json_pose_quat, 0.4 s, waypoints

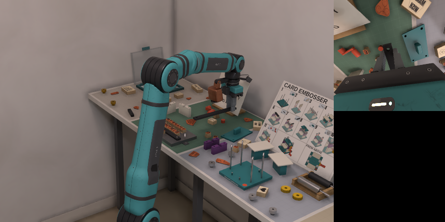R 744 -39 892, 0 0 -100, -41 -91 0, 22. Camera -1311 -1061 1904, 75 51 -41, 56 -83 0
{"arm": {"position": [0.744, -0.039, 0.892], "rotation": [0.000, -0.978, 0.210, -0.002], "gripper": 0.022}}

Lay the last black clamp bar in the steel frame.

{"arm": {"position": [0.671, -0.008, 0.893], "rotation": [0.002, -0.913, 0.409, 0.001], "gripper": 0.000}}
